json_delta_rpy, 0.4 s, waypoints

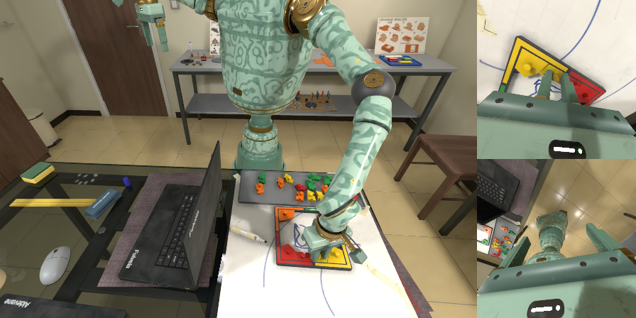R 386 -144 1207, 0 0 -100, 0 -100 0, 110. L 362 594 776, 0 0 -100, 90 -44 0, 19. Base. Camera 733 708 1390, -49 -60 -63, -76 65 -3

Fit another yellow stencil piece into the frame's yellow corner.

{"right": {"position": {"x": -0.1, "y": -0.1, "z": 0.0}}, "left": {"position": {"x": -14.9, "y": -10.7, "z": 34.7}, "rotation": {"roll": 0.1, "pitch": 0.0, "yaw": 0.9}, "grip": 0.21}, "base": {"forward": 0.1, "left": -0.1, "turn_left": 0.0}}
